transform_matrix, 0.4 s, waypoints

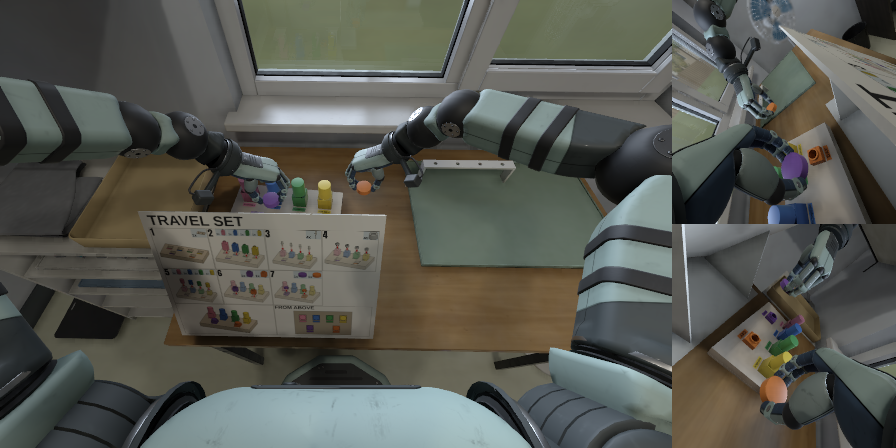R 541 -62 912, 1 0 -100, 27 96 0, 28, tips 13 18 104, 20 59 106, 5 58 105, -8 36 47. L 478 142 948, 0 0 -100, -32 95 0, 28, tips 12 -18 104, 20 -59 105, 6 -59 105, -9 -37 47. Base. Head 0 57. Camera 124 5 1399, 54 0 -84, 0 -100 0
right matrix: -0.963 0.268 0.009 0.541 0.268 0.963 -0.005 -0.062 -0.010 -0.002 -1.000 0.912; gripper: 0.028; thumb: 0.013 0.018 0.104; index: 0.020 0.059 0.106; middle: 0.005 0.058 0.105; ring: -0.008 0.036 0.047
left matrix: -0.946 -0.325 0.001 0.478 -0.325 0.946 -0.001 0.142 0.000 -0.001 -1.000 0.948; gripper: 0.028; thumb: 0.012 -0.018 0.104; index: 0.020 -0.059 0.105; middle: 0.006 -0.059 0.105; ring: -0.009 -0.037 0.047
base: 0.000 0.000 0.000
head: 0.000 1.000

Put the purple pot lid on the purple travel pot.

right matrix: -0.964 0.268 0.007 0.541 0.268 0.964 0.003 -0.065 -0.006 0.005 -1.000 0.912; gripper: 0.013; thumb: 0.014 0.034 0.100; index: 0.019 0.049 0.103; middle: 0.005 0.050 0.102; ring: -0.008 0.036 0.046
left matrix: -0.946 -0.325 0.000 0.478 -0.325 0.946 0.003 0.139 -0.001 0.003 -1.000 0.948; gripper: 0.013; thumb: 0.014 -0.034 0.101; index: 0.019 -0.051 0.103; middle: 0.006 -0.051 0.102
base: 0.000 0.011 0.000
head: -0.001 1.000
